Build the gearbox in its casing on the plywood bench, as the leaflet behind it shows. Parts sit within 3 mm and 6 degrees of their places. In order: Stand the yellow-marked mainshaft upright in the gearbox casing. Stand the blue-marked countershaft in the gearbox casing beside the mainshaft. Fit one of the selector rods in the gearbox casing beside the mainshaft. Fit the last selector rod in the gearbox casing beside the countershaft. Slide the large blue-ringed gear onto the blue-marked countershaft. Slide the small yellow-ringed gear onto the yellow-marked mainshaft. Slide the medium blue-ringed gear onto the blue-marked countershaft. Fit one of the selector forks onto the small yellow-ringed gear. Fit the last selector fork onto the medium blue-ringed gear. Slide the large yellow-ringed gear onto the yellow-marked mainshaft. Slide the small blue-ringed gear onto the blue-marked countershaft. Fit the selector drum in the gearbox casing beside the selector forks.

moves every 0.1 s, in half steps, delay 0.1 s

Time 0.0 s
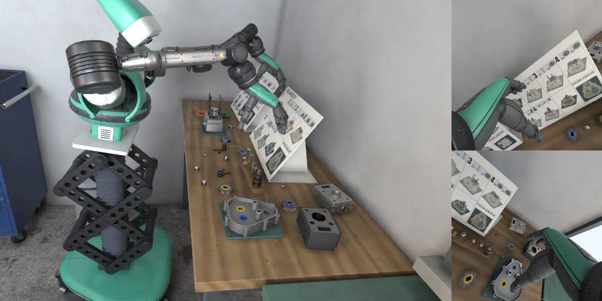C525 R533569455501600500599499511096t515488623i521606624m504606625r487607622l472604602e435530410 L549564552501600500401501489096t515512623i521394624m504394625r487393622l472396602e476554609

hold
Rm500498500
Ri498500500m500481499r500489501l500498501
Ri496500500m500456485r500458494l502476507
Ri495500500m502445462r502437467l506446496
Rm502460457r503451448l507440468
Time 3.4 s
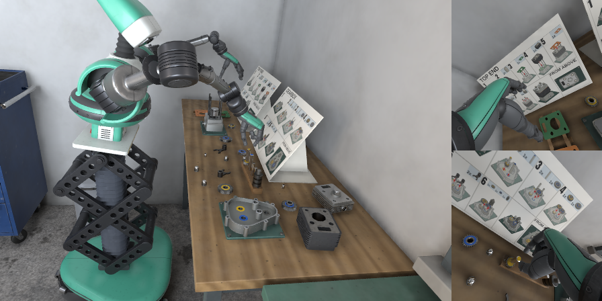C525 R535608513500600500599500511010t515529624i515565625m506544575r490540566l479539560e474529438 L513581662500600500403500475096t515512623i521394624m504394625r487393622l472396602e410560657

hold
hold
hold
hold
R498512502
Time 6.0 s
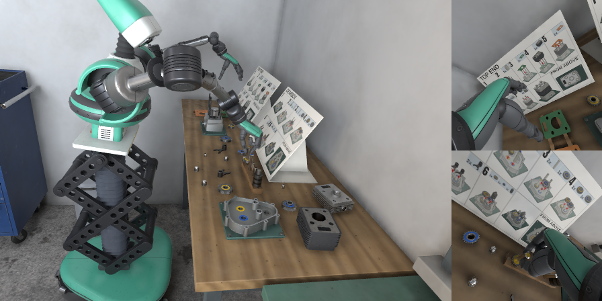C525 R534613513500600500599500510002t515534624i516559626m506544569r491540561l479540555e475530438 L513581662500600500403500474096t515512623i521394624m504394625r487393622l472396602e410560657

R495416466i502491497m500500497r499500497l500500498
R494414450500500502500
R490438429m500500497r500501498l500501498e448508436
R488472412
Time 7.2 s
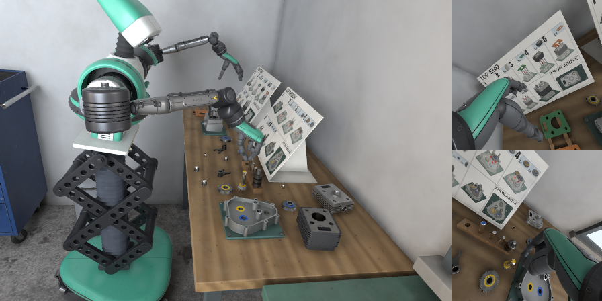C525 R528603461500600500599500511000t516541622i517553624m507545563r490542556l478542551e436558402 L513581662500600500403500474096t515512623i521394624m504394625r487393622l472396602e410560657

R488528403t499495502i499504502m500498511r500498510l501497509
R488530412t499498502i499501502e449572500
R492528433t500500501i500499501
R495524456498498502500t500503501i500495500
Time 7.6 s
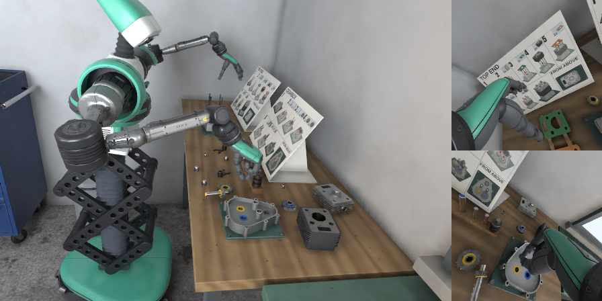C525 R525609440500600500599500511000t515539624i516554626m507543573r490540565l479539559e425574402 L513581662500600500403500474096t515512623i521394624m504394625r487393622l472396602e410560657

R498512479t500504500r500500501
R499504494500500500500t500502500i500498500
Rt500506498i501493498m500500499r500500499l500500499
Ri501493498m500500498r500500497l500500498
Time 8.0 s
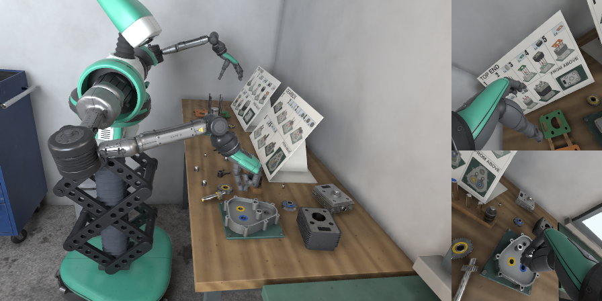C525 R525611438500600500599500511000t515540625i517552626m507543574r490540566l479539559e424576402 L513581662500600500403500474096t515512623i521394624m504394625r487393622l472396602e410560657

R496498501500492500500t501504499i501495499r500500498
R491496506500478500500t501498499i500503500
R485496511500468500500t501492500i499511500m500500502r500500502l500500501
R483498513500464500500t500490499i498515500l500500502
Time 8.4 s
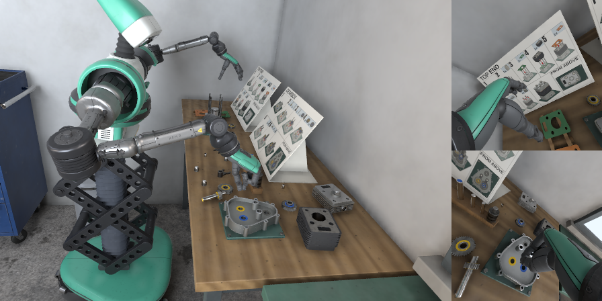C525 R523611439500600500597500525000t515537624i517553626m507543572r490540564l478539558e422577402 L513581662500600500403500474096t515512623i521394624m504394625r487393622l472396602e410560657

R481500512500462500500t500491500r500500502
R481502510502462500500i499506500
R481504510502462500500
R481506510500462500500
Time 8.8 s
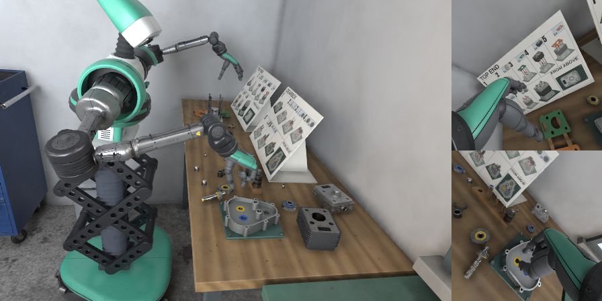C525 R519611441500600500586500550010t515529624i515565626m507543574r490540566l478539560e421580403 L513581662500600500403500474096t515512623i521394624m504394625r487393622l472396602e410560657

R481506512500462500500
R483506513500462500500
R483506511502462500500
R483506511502462500500e507488497
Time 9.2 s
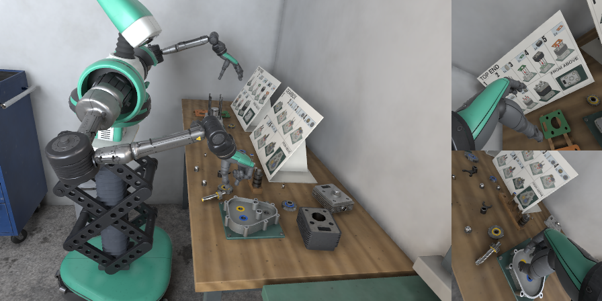C525 R516612443500600499572500570011t515528624i515565626m507543574r490540566l478539560e422580403 L513581662500600500403500474096t515512623i521394624m504394625r487393622l472396602e410560657

R481506510500462500500
R481508510500462500500
R483508513500462500500
R483508513500462500500
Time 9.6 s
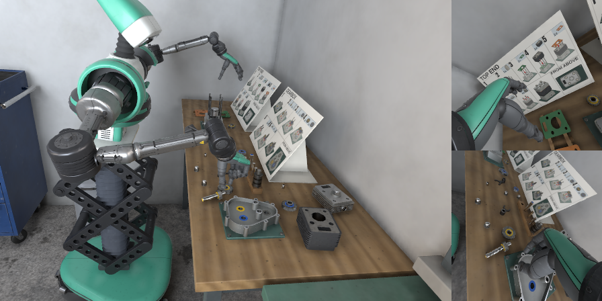C525 R512614446500600500549500587011t515528624i515565626m507543574r490540566l478539560e424578402 L513581662500600500403500474096t515512623i521394624m504394625r487393622l472396602e410560657

R483508511500462500500
R483508511502464500500
R483508511502464500500
R483508511500462500500
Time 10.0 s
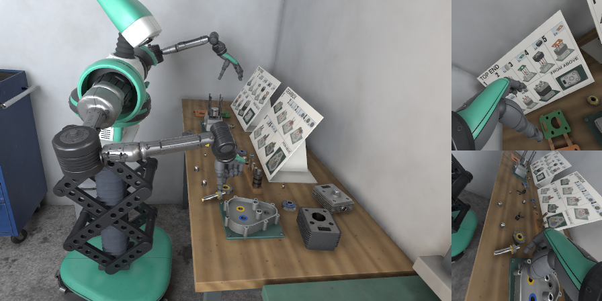C525 R509616448500600500524500597011t515528624i515565626m507543574r490540566l478539560e427574402 L513581662500600500403500474096t515512623i521394624m504394625r487393622l472396602e410560657

R483508511500462500500
R484510509500462500500
R484510509500462500500
R483510511500464500500
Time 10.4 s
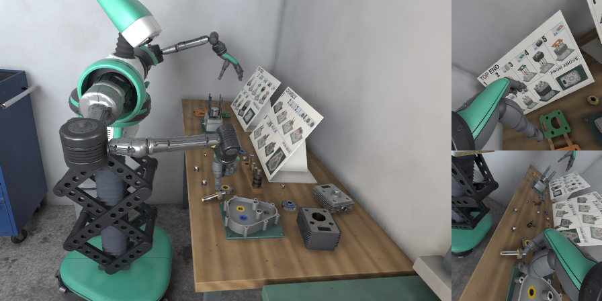C525 R505618451501600500492500600011t515528624i515565626m507543574r490540566l478539560e432567402 L513581662500600500403500474096t515512623i521394624m504394625r487393622l472396602e410560657

R483510511500464500500
R486512509502462502500
R486514507502462502500e535452507
R486514507500464500500
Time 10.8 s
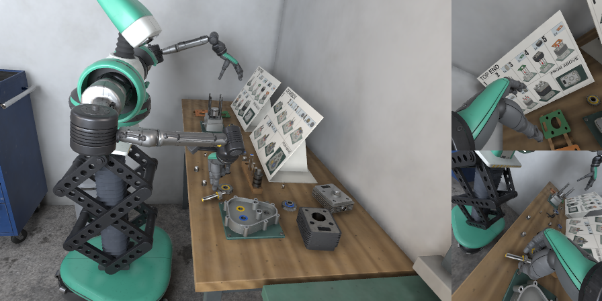C525 R502620453500600500469500595011t515528624i515565626m507543574r490540566l478539560e438557403 L513581662500600500403500474096t515512623i521394624m504394625r487393622l472396602e410560657

R488512508500470500500
hold
R498500500500496500500
R500500498
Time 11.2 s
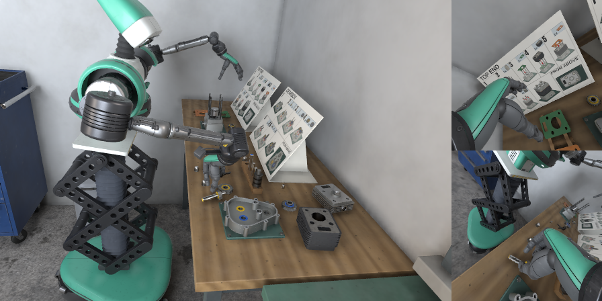C525 R501622454500600500453500588011t515528624i515565626m507543574r490540566l478539560e441553404 L513581662500600500403500474096t515512623i521394624m504394625r487393622l472396602e410561657

R500500500
R500506500
R500520498500504500500
R501528496
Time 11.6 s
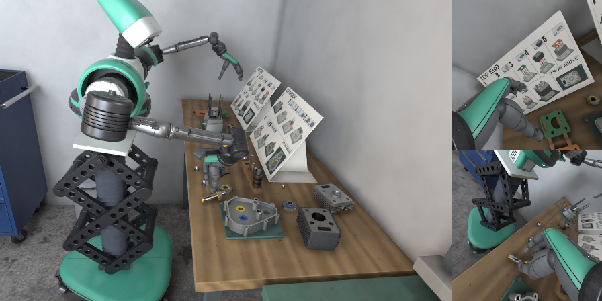C525 R501624454500600500454500589011t515528624i515565626m507543574r490540566l478539560e442553404 L513581662500600500403500474096t515512623i521394624m504394625r487393622l472396602e410561657

R500528498500504500500
R500524500
R500520500
R500518500
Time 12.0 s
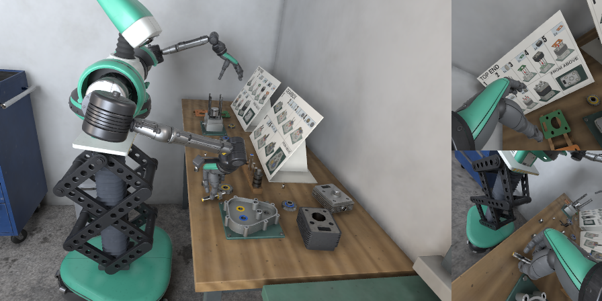C525 R501630453500600500455500589011t515528624i515565626m507543574r490540566l478539560e443553405 L513581662500600500403500474096t515512623i521394624m504394625r487393622l472396602e410561657

R500518500
R500514500
hold
hold
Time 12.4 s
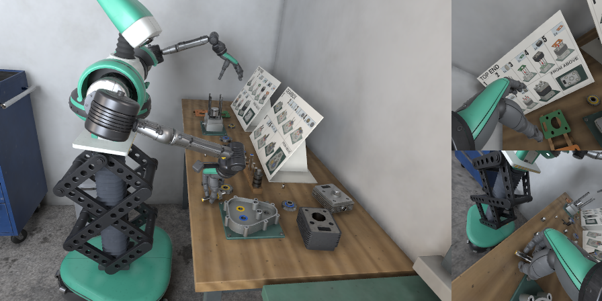C525 R501633453500600500455500589011t515528624i515565626m507543574r490540566l478539560e444553405 L513581662500600500403500474096t515512623i521394624m504394625r487393622l472396602e410561657

R500500500
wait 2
R500498500502500498500
Rt500505500i501494500
hold
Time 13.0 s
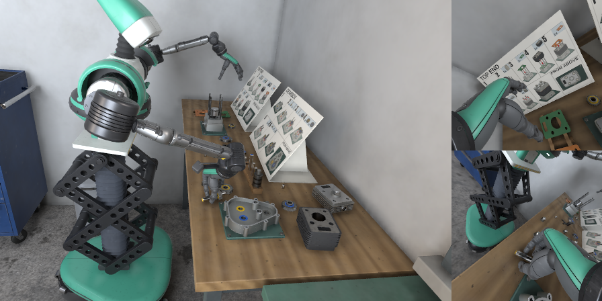C525 R501633454500600501455499589009t515529624i515564626m507543574r490540566l478539560e444554405 L513581662500600500403500474096t515512623i521394624m504394625r487393622l472396602e410561657

Rt500505500i501494500
Rt499504500i500494500
Rt499500500i500498499
Rt501504499i501494498m500500499r500500499l501500499
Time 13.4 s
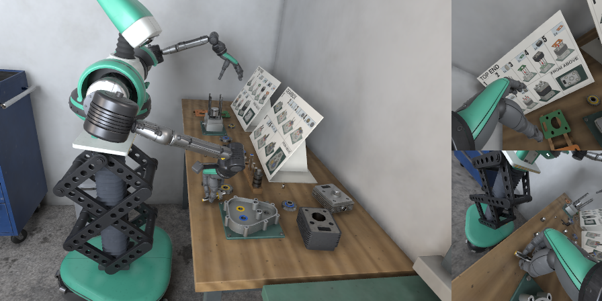C525 R501633454501600501455499589003t515532625i516558626m507543574r490540566l478539560e444554405 L513581662500600500403500474096t515512623i521394624m504394625r487393622l472396602e410561657

R500498500t501506498m500500497r500500497l501500497
R500490500t501507498i501494498
R500482500m500500497r500500497l500500497
R500478500i501493498m500500497r500500497l500500498
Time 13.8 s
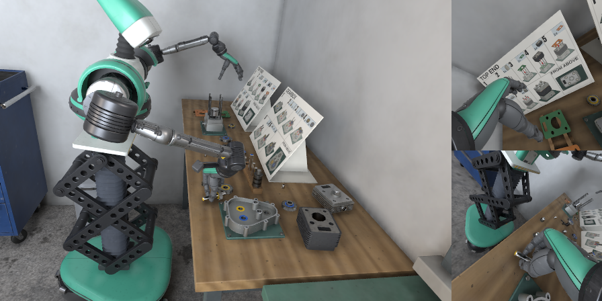C525 R501631453501600501455499589002t515533624i516558626m507543571r490540563l479539557e443554405 L513581662500600500403500474096t515512623i521394624m504394625r487393622l472396602e410561657

R502476502m500500497l500501498
R504472503
R504470503m500500497r500501498l500501498
R505468503
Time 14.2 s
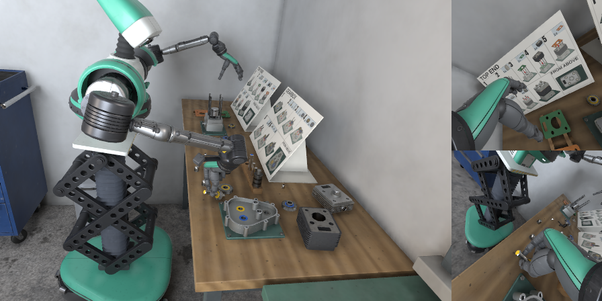C525 R502625454501600501455499589000t516537623i517553624m507543568r490540560l479540554e442554404 L513581662500600500403500474096t515512623i521394624m504394625r487393622l472396602e410561657

R507470504m500501498
R511470504t499497502i499503502m499500508r500499507l501499506
R513470505t499500502i499500502r500499507
R517470508t499502501i500498501l500499505
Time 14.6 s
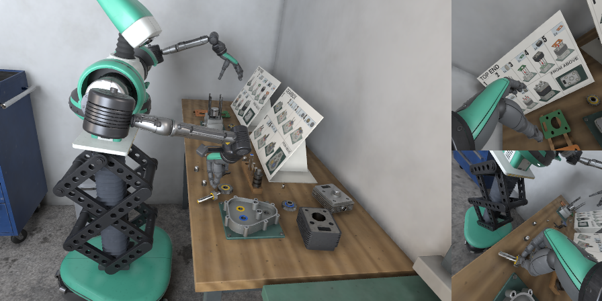C525 R504619455501600501455499589000t515536625i516554626m506543573r490540565l479539558e443551405 L513581662500600500403500474096t515512623i521394624m504394625r487393622l472396602e410561657

R520476510t500506500
R522484511t500503499i500497499
R515490507t501507498i501492498m500500498r500501498l500500498
R505496503t501506498i501494498m501500497r500500497l501500497
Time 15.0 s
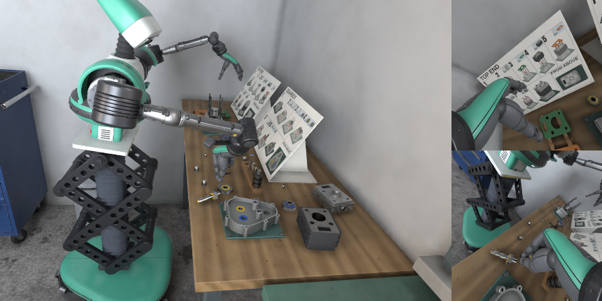C525 R508615457500600501455499589000t515539625i517550625m506543574r490540566l478539559e447547408 L513581662500600500403500474096t515512623i521394624m504394625r487393622l472396602e410561657

Rm501500497r500500497
Ri501496499m500500497r500500498l501500498
R489500494503498495500t500503499i500499499m500500499
R476502487507496487500t500496500i499506501m500500502r500500501l500500501
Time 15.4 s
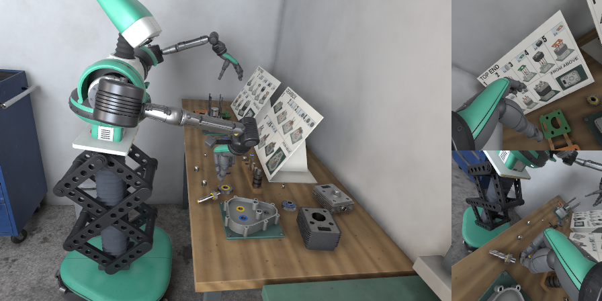C525 R507615457502600502455499589000t515540624i517551625m506543570r490540563l479539556e446548407 L513581662500600500403500474096t515512623i521394624m504394625r487393622l472396602e410561657

R467508481510496480500t500490500i498513500m500500504r500500502l500500503
R463512480511494478500t500490500i498516501
R463516482513494478500t500493500i499510499r500500502
R467518483513494478500l500500501
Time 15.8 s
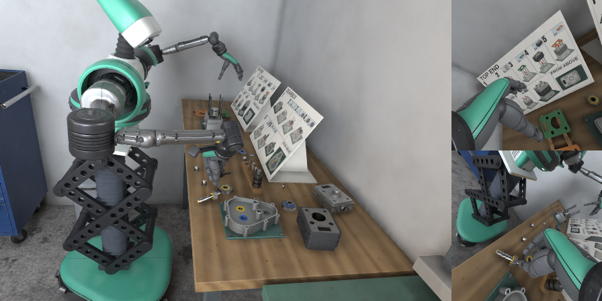C525 R501617453517598510451499587009t515529625i515564626m506544574r490540565l479539559e430571402 L513581662500600500403500474096t515512623i521394624m504394625r487393622l472396602e410561657

R467520483511494478500
R467522481510494480500
R471522482510494482500
R477522485510496484500
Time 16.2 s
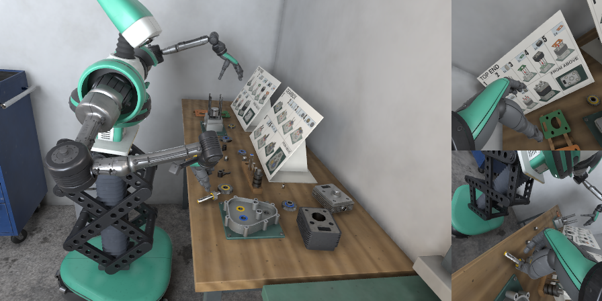C525 R495622449532593519448500585010t515529624i515564625m506544574r490540566l479539560e416591406 L513581662500600500403500474096t515512623i521394624m504394625r487393622l472396602e410561657

R486516491506498489500
R495506497
hold
hold
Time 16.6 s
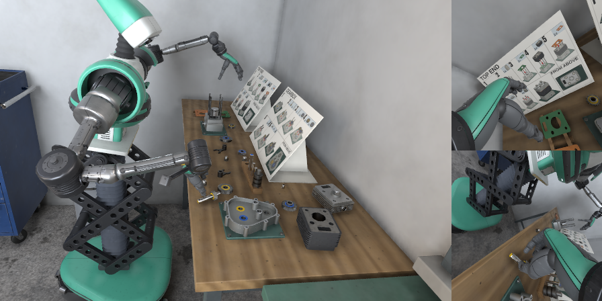C525 R493624448536591522447500585010t515529624i515564625m506544574r490540566l479539560e412594408 L513581662500600500403500474096t515512623i521394624m504394625r487393622l472396602e410561657

hold
R504512503
R505526505
R507528506502500500500
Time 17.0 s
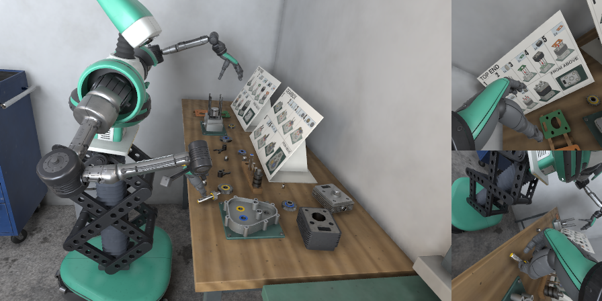C525 R494627449536591522447500585010t515529624i515564625m506544574r490540566l479539560e412595408 L513581662500600500403500474096t515512623i521394624m504394625r487393622l472396602e410561657

R507522504
R507518504
R505518505
R505516505
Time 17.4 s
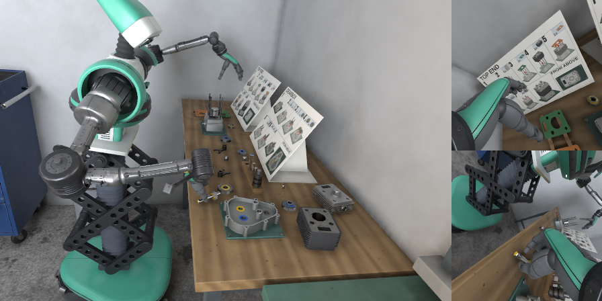C525 R495631450535591523447499585010t515529624i515564625m506544574r490540566l479539560e413595408 L513581662500600500403500474096t515512623i521394624m504394625r487393622l472396602e410561657

R507514504
R506508501
hold
hold
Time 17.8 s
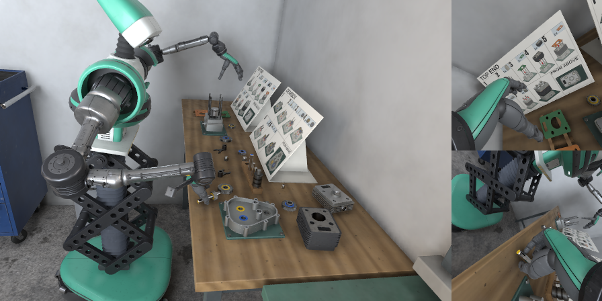C525 R496633450536591523447499585010t515529624i515564625m506544574r490540566l479539560e414595408 L513581662500600500403500474096t515512623i521394624m504394625r487393622l472396602e410561657

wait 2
R498500500
R498502500498498502500t500504500i500497500
Rt500506500i500495500
Rt500506500i500495500
Rt500505500i501495500
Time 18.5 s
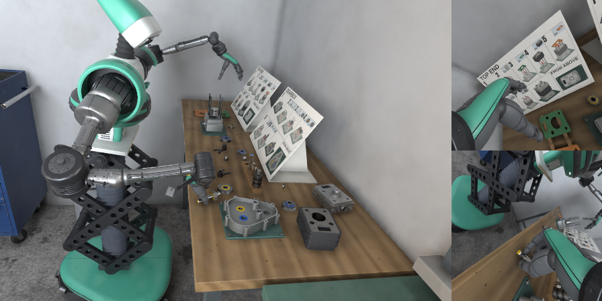C525 R496633450535591522446500584004t515533625i515561626m506544574r490540566l479539560e414594408 L513581662500600500403500474096t515512623i521394624m504394625r487393622l472396602e410561657

Rt500501500i500499500
Rt500505498i501495498m500500499r500500499l500500499
Rt501510497i502490497m500500497r500500497l501500497
Rt501511496i502490496
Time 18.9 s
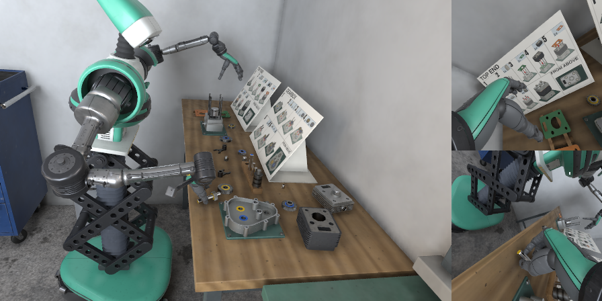C525 R496633450535591522446500584002t515534624i516559625m506544573r490540565l479539558e414594408 L513581662500600500403500474096t515512623i521394624m504394625r487393622l472396602e410561657

R500498500m500500497r500500497l501501497
R500494500i501490497m500500497r500500497l501500497
R500490500m500500497r500500497l500500498
R502486502t501510497m500500497r500500497l500500498e503490495
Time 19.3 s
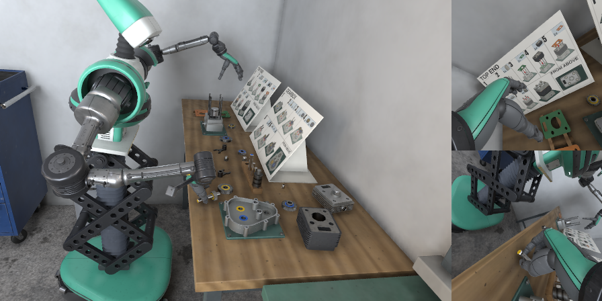C525 R496632450535591522446500584001t515535624i516559625m506544569r491540561l479539555e414594408 L513581662500600500403500474096t515512623i521394624m504394625r487393622l472396602e410561657

R504484503
R507482504m500500497r500501497l500501498
R509480506
R511480506m500500497l500501498
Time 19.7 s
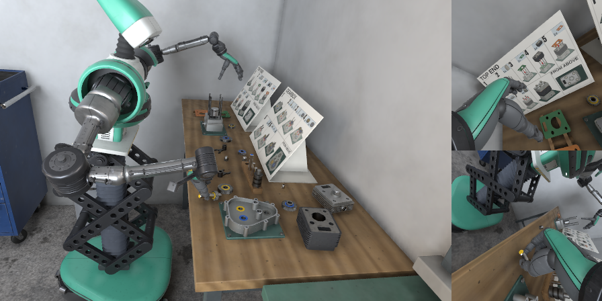C525 R497629451535591522446500584002t515535624i516559626m507544566r491541557l479540553e416592407 L513581662500600500403500474096t515512623i521394624m504394625r487393622l472396602e410561657

R512480509m500500497r499501499
R512480509
R512482509
R514482509m500501499r500502499l500501499
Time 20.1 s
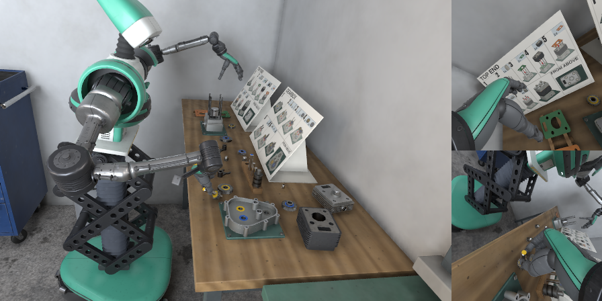C525 R500625453535591522446500584002t515535624i516559626m507544563r490541557l478541551e420590406 L513581662500600500403500474096t515512623i521394624m504394625r487393622l472396602e410561657

R514484509
R513484507
R507488506
R504492503
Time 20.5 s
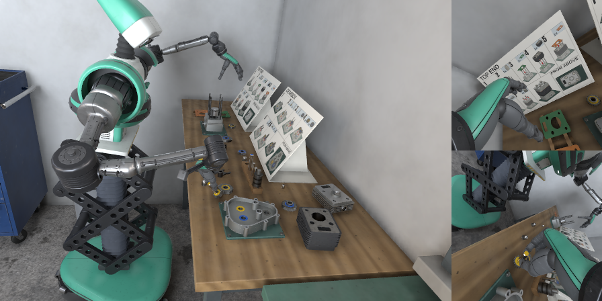C525 R502622454535591522446500584002t515535624i516559626m507545563r490543556l478542551e423587405 L513581662500600500403500474096t515512623i521394624m504394625r487393622l472396602e410561657

hold
hold
R507496504496500511500t501511497i502488496
R514492509492500521500t501512496i502487495e551410480
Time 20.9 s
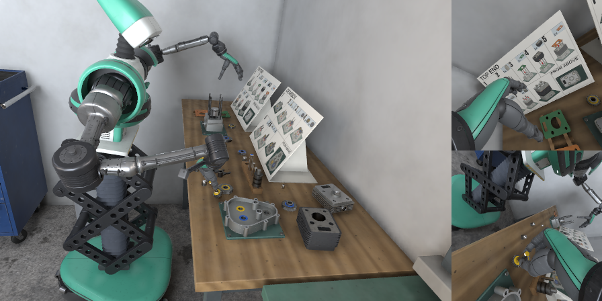C525 R503622455532592521446499584002t515535624i516559626m507545563r490543556l478542551e425585404 L513581662500600500403500474096t515512623i521394624m504394625r487393622l472396602e410561657

R518488510489498524500e567354481
R514490503489500524500t501513496e571316501
R515490499487502522500e576320528
R518492504487502524500i502488496e580370545
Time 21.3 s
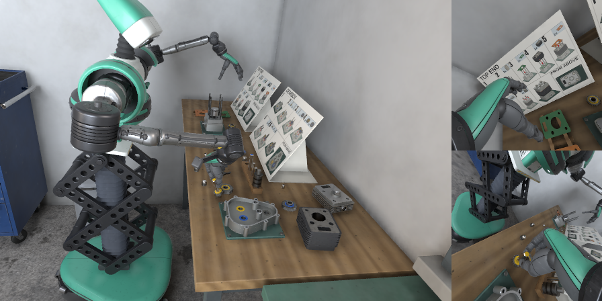C525 R506620456513598511446497584002t515535624i516558625m507545563r490543556l478542551e440550404 L513581662500600500403500474096t515512623i521394624m504394625r487393622l472396602e410561657

R520492510486502528500
R522490511488500528500e574462546
R520490510488500526500e565486540
R516490510489500524500e554498534
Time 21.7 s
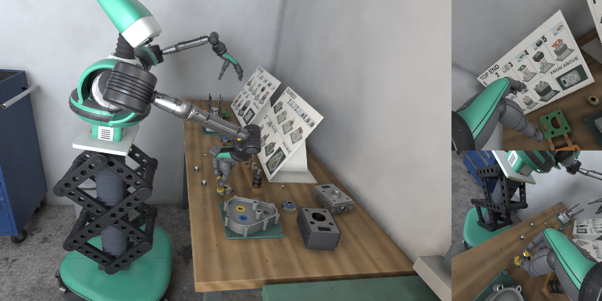C525 R509618458493600502448494585002t515535624i516559625m507545563r490543556l478542551e456539414 L513581662500600500403500474096t515512623i521394624m504394625r487393622l472396602e410561657

R513488507490500518500e538502524
R507486504494500509500e515508507
R502486500e500506498
Re495504495
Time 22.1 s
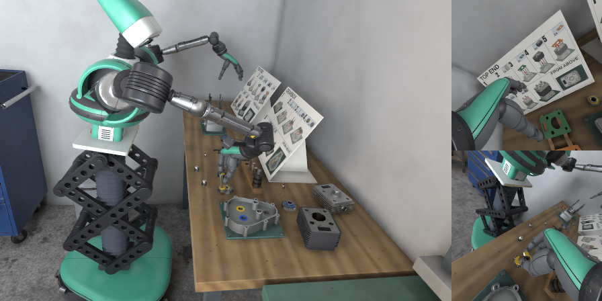C525 R511616458486599499448494585002t515535624i516559625m507545563r490543556l478542551e460540417 L513581662500600500403500474096t515512623i521394624m504394625r487393622l472396602e410561657

hold
hold
hold
R504492493500514502500
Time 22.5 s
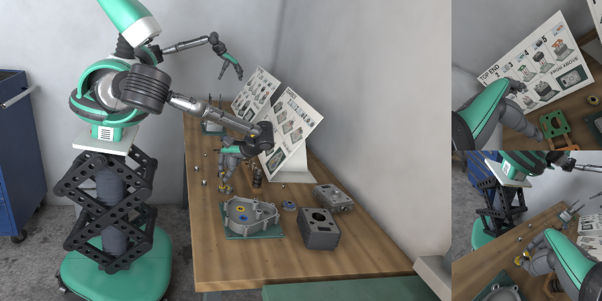C525 R511616458486599499448494585002t515535624i516559625m507545563r490543556l478542551e460540417 L513581662500600500403500474096t515512623i521394624m504394625r487393622l472396602e410561657

R507486487500526502500e479512481
R510484484500534502500e472518476
R512484484498534502500e474518478
R511482486498534502500e474514480
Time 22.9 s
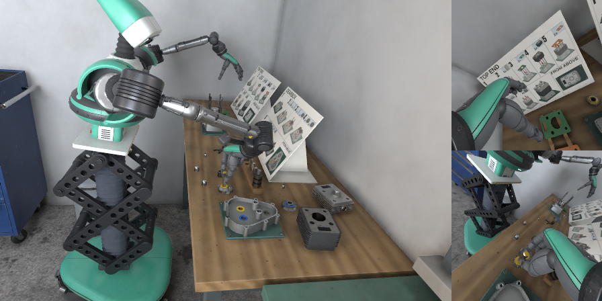C525 R512613455485599501468494595002t515535624i516559625m507545563r490543556l478542551e455543413 L513581662500600500403500474096t515512623i521394624m504394625r487393622l472396602e410561657

R511482486500534502500e473510482
R511482486500536502500e473506484
R510484484498536502500
R510484484498534502500
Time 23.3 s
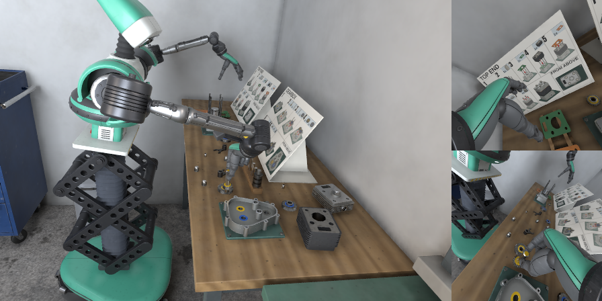C525 R515610452484599504494495600002t515535624i516559625m507545563r490543556l478542551e449545409 L513581662500600500403500474096t515512623i521394624m504394625r487393622l472396602e410561657

R512484484500534502500
R512484484500534502500
R512486484500534502500
R512490482500534502500
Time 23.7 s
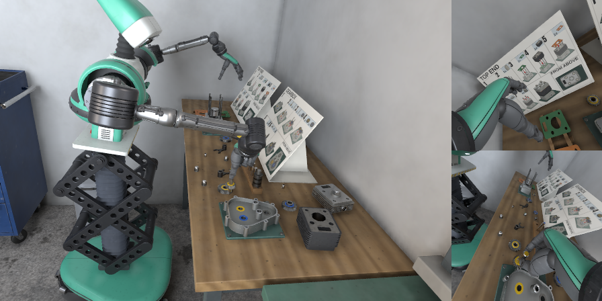C525 R517607449484598508519495598002t515535624i516559625m507545563r490543556l478542551e443549406 L513581662500600500403500474096t515512623i521394624m504394625r487393622l472396602e410561657

R514494482500534502500
R512500482500534502500
R512506482500534502500
R512508480500534502500
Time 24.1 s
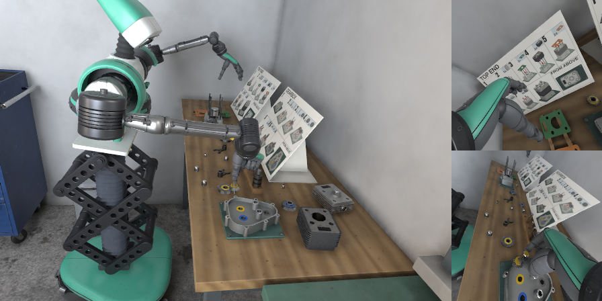C525 R520607445485598512543495590002t515535624i516559625m507545563r490543556l478542551e438555403 L513581662500600500403500474096t515512623i521394624m504394625r487393622l472396602e410561657

R512508480500534502500
R512508482500534500500
R512510484500534500500
R512510484500534502500
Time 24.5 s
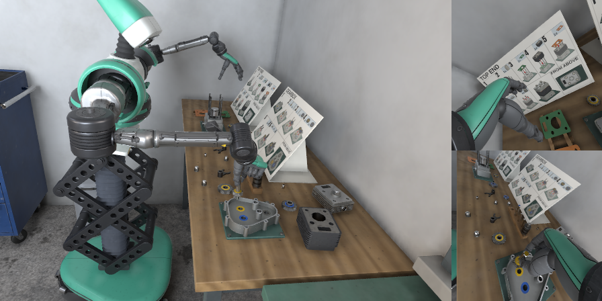C525 R523609441488598517567496574002t515535624i516559625m507545563r490543556l478542551e433566402 L513581662500600500403500474096t515512623i521394624m504394625r487393622l472396602e410561657

R512510482500534502500
R512508482502534502500
R510508484502532502500
R506504489500520500500
